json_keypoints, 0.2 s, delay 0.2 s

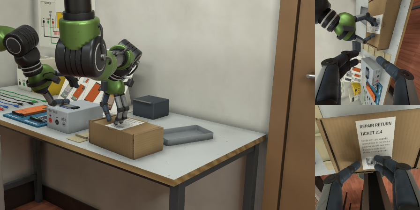R 422 21 103, 2 -2 -100, -2 -100 2, 30, tips 0 -24 145, 12 23 146, -12 23 147. L 288 85 201, 87 -3 -50, -50 1 -87, 39, tips 0 29 145, 12 -28 147, -12 -28 146. Base. Camera -532 -1018 494, 73 64 -24, 67 -74 3
{"right": {"points": [420.1, 22.9, 223.2, 422.8, 46.0, 102.8, 421.6, -4.4, 103.6], "thumb": [0.0, -24.5, 145.3], "index": [11.5, 23.1, 146.5], "middle": [-11.5, 22.9, 147.0]}, "left": {"points": [183.8, 88.1, 261.2, 272.9, 85.4, 175.6, 302.5, 84.8, 227.2], "thumb": [0.0, 28.9, 145.2], "index": [11.5, -27.8, 146.6], "middle": [-11.5, -27.6, 146.4]}, "base": [0.0, 0.0, 0.000]}

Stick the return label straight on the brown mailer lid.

{"right": {"points": [406.4, -14.9, 273.8, 415.9, 21.2, 157.0, 415.2, -29.3, 152.4], "thumb": [0.0, -24.3, 145.4], "index": [11.5, 22.9, 146.5], "middle": [-11.5, 22.8, 147.0]}, "left": {"points": [184.2, 87.9, 260.6, 273.4, 85.5, 175.1, 303.1, 84.8, 226.8], "thumb": [0.0, 29.0, 145.1], "index": [11.5, -27.9, 146.3], "middle": [-11.5, -27.6, 146.3]}}
